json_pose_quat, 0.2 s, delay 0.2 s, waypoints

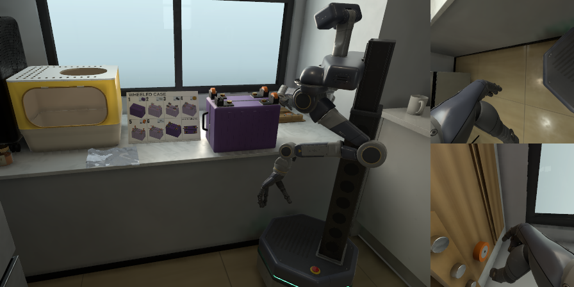R 414 -726 756, -43 -56 -71, 80 -60 0, 44, tips 15 6 124, 15 87 126, 6 44 74, -10 40 66, -21 39 59. L 127 305 648, -44 26 -86, -90 -4 44, 96, tips 15 12 123, 21 -106 124, 4 -106 125, -13 -107 122, -28 -104 102. Base. Camera -150 1357 1392, 44 -80 -41, -87 -50 3
{"right": {"position": [0.414, -0.726, 0.756], "rotation": [0.170, 0.826, 0.414, -0.343], "gripper": 0.044, "thumb": [0.015, 0.006, 0.124], "index": [0.015, 0.087, 0.126], "middle": [0.006, 0.044, 0.074], "ring": [-0.010, 0.040, 0.066], "little": [-0.021, 0.039, 0.059]}, "left": {"position": [0.127, 0.305, 0.648], "rotation": [0.068, 0.674, -0.690, -0.255], "gripper": 0.096, "thumb": [0.015, 0.012, 0.123], "index": [0.021, -0.106, 0.124], "middle": [0.004, -0.106, 0.125], "ring": [-0.013, -0.107, 0.122], "little": [-0.028, -0.104, 0.102]}, "base": [0.000, 0.000, 0.000]}

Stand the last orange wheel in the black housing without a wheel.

{"right": {"position": [0.411, -0.730, 0.718], "gripper": 0.045, "index": [0.015, 0.087, 0.125], "ring": [-0.010, 0.041, 0.066]}, "left": {"rotation": [0.069, 0.674, -0.690, -0.254]}}
